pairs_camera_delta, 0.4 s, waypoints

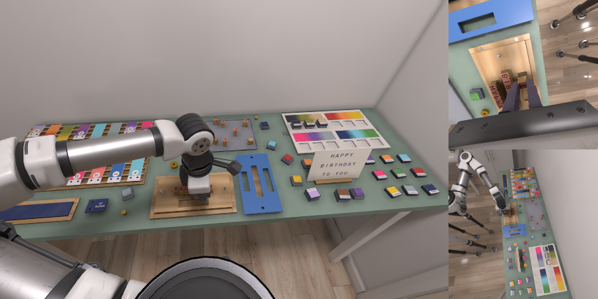R -59 120 572, 0 67 75, 8 74 -66, 16. Base. Head -13 48. Camera 571, 0 -67 -74

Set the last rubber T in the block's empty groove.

position x=+1 y=+12 z=+14 grip=-7 | base forward=+0 left=+0 turn_left=+0.0
